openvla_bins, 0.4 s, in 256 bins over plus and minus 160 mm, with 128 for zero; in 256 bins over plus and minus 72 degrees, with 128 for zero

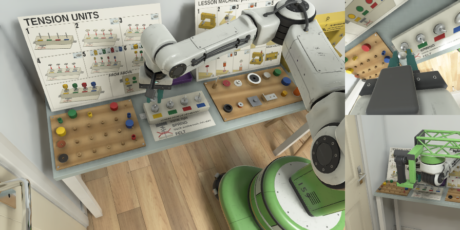R -61 -57 768, -12 54 83, 99 3 12, 24. Base. Camera 704, 12 -54 -83

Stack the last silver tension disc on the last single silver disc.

196 112 146 129 119 115 51 128 128 128
